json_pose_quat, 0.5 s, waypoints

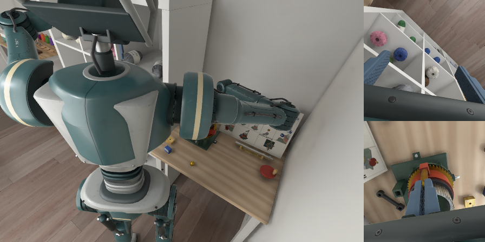R 398 -366 188, 0 0 -100, -86 51 -1, 4. L 510 204 456, 0 0 -100, 0 100 0, 110. Base. Camera -343 -182 801, 76 0 -65, 6 -100 6
{"right": {"position": [0.398, -0.366, 0.188], "rotation": [0.001, -0.497, 0.868, -0.003], "gripper": 0.004}, "left": {"position": [0.510, 0.204, 0.456], "rotation": [0.000, 0.000, -1.000, 0.000], "gripper": 0.110}, "base": [0.000, 0.000, 0.000]}

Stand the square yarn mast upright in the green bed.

{"right": {"position": [0.398, -0.365, 0.193], "rotation": [-0.001, -0.497, 0.868, -0.001], "gripper": 0.019}}
